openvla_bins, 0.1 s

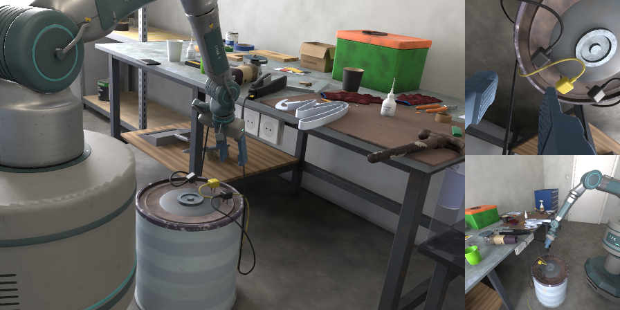R -22 5 1430, 2 75 66, -90 -27 34, 50. Camera 1078, 7 -93 -37

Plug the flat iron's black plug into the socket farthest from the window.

127 131 132 126 132 131 142
